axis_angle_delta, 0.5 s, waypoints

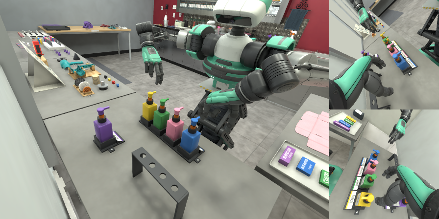R 432 -146 280, -2 1 -100, 32 95 1, 70, tips 15 4 124, 24 89 125, 7 90 125, -10 40 66, -22 39 59. L 487 217 270, 0 -1 -100, 1 100 -1, 70, tips 15 -4 124, 24 -89 126, 6 -89 125, -10 -40 66, -21 -39 60. Base. Camera 901 392 561, -61 -59 -53, -73 68 8

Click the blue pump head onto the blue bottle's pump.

right position: -0.1 -13.2 -0.3; rotation: -0.65 -0.73 -0.21 0.8; gripper: 7.0; thumb: 0.0 0.0 0.0; index: 0.0 0.0 0.0; middle: 0.0 0.0 0.0; ring: 0.0 0.0 0.0; little: 0.0 0.0 0.0
left position: -0.1 -0.1 0.0; rotation: -0.38 0.63 -0.67 0.1; gripper: 7.0; thumb: 0.0 0.0 0.0; index: 0.0 0.0 0.0; middle: 0.0 0.0 0.0; ring: 0.0 0.0 0.0; little: 0.0 0.0 0.0
base: 0.0 0.0 0.0
